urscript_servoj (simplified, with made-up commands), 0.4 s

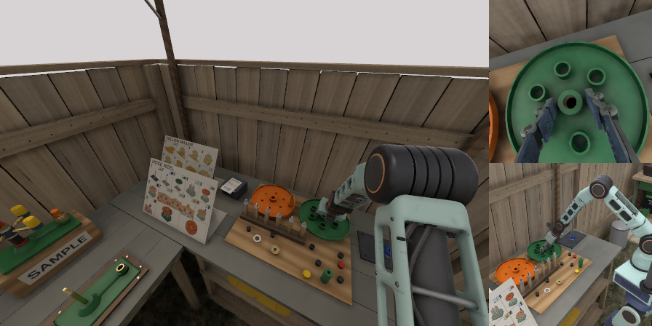R joints -26 46 -7 102 8 2 3, 634 210 57, 49 12 -86, 21 -98 -1, 52. Torso joints 423. Base. Camera -12 191 727, 64 52 -57, 63 -77 0
servoj([-0.4573, 0.8014, -0.1225, 1.7764, 0.1366, 0.0405, 0.0503])
rq_move(159)
set_torso([0.423])
set_base([0.000, 0.000, 0.0000])

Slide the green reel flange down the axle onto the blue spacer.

servoj([-0.4591, 0.8005, -0.1252, 1.7745, 0.1353, 0.0479, 0.0496])
rq_move(254)
set_base([0.000, 0.000, 0.0003])
